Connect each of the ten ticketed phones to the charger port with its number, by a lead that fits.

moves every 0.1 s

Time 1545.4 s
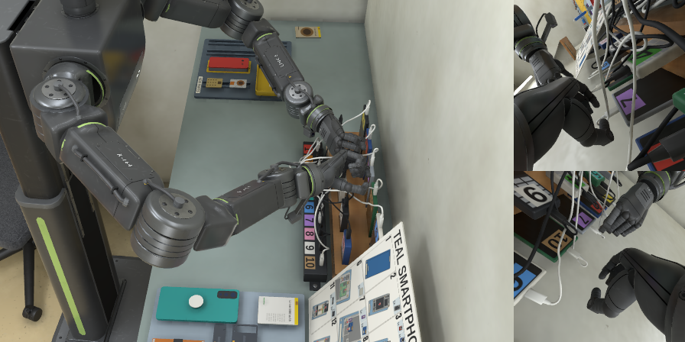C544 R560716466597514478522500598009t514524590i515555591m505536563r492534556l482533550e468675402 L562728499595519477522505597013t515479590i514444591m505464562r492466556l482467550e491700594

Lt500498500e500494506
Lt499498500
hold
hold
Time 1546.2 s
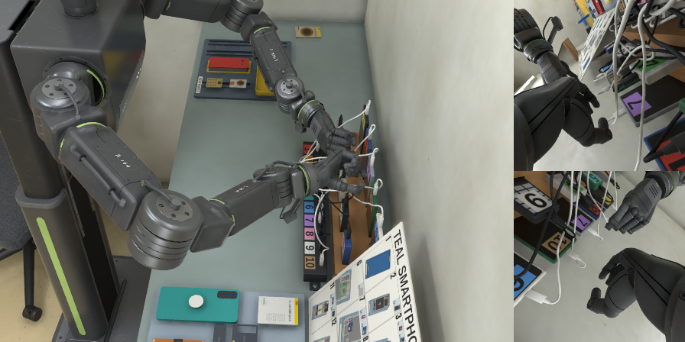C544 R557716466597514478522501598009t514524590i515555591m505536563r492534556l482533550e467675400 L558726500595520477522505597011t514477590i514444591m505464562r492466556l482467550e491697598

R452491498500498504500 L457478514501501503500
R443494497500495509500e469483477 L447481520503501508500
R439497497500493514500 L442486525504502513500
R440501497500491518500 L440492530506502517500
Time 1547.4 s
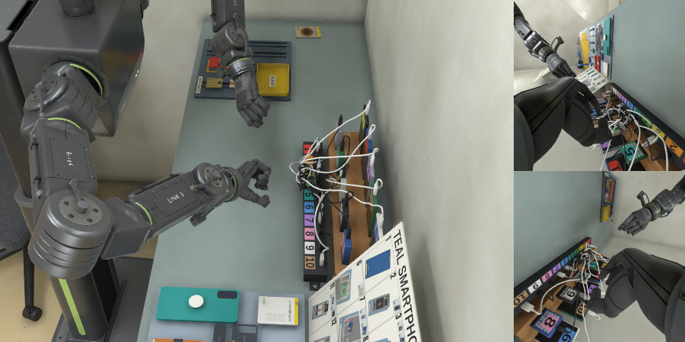C544 R509723463578563503493504600009t514524590i515555591m505536563r492534556l482533550e439659385 L508728525569569479528501596011t514477590i514444591m505464562r492466556l482467550e476667624

R473519497500492517500e495497499 L474516521505502516500e488489509
R473519498500492517500e495503498 L477514517505502514500e490492506
R474518499501492516500e497504499 L484509512503501510500
R476517499501492515500e498506499 L490505507
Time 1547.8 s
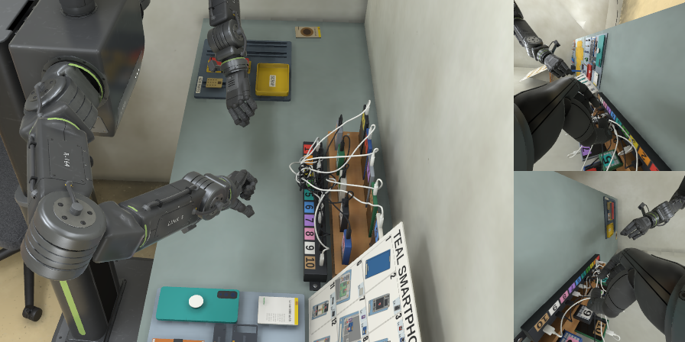C544 R500730462564576509484502599009t514524590i515555591m505536563r492534556l482533550e437659385 L500733532556581482530501595011t514477590i514444591m505464562r492466556l482467550e472664627

R481513500501494511500e498507499
Re498507499
hold
hold
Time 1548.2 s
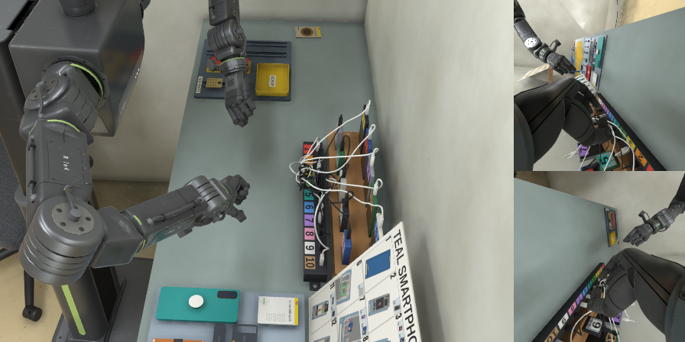C544 R496734462556582512479500598009t514524590i515555591m505536563r492534556l482533550e436661384 L499733532555582482530501595011t514477590i514444591m505464562r492466556l482467550e472664627

hold
hold
hold
hold
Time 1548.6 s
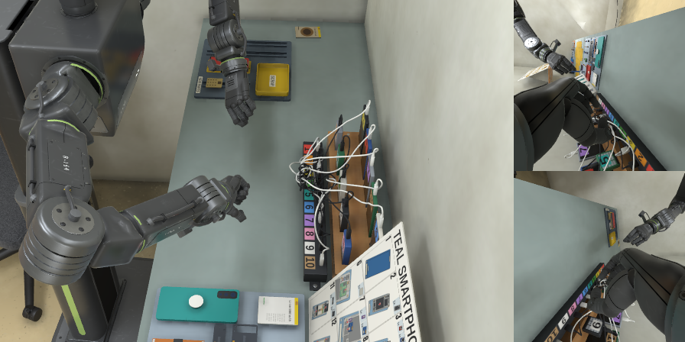C544 R496734462556582512479500598009t514524590i515555591m505536563r492534556l482533550e436662384 L499733532555582482530501595011t514477590i514444591m505464562r492466556l482467550e472664627

hold
hold
hold
hold
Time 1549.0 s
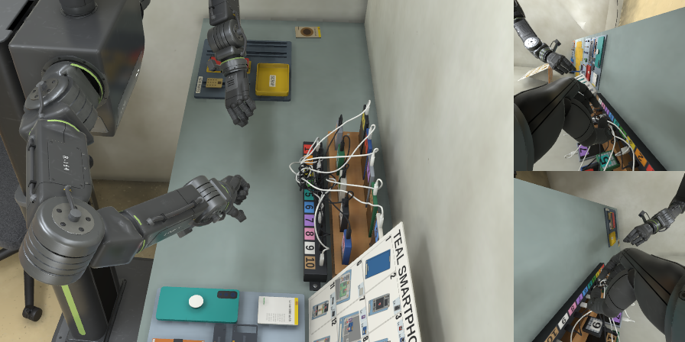C544 R496734462556582512479500598009t514524590i515555591m505536563r492534556l482533550e436662384 L499733532555582482530501595011t514477590i514444591m505464562r492466556l482467550e472664627

done
